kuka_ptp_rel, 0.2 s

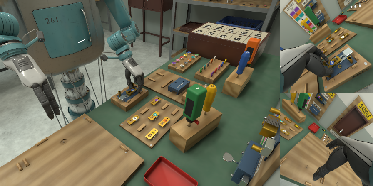R joints 29 36 -27 135 25 -104 44, 424 -209 1005, 0 0 -100, 100 0 0, 96, tips 15 -12 123, 21 106 124, 4 106 125. L joints 9 28 -43 124 -8 -83 61, 384 143 851, 5 -7 -100, -98 -17 -4, 16, tips 15 -25 124, 15 -68 125, 7 -43 70. Torso joints 363. Base. Camera 884 -252 1317, -60 51 -61, 67 75 -3

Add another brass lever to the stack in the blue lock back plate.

L: PTP_REL {A1 0.13, A2 -0.01, A3 0.10, A4 0.41, A5 0.17, A6 -0.48, A7 -0.16}
L: SET_middle({middle_x 0.0, middle_y 0.1, middle_z 1.2})
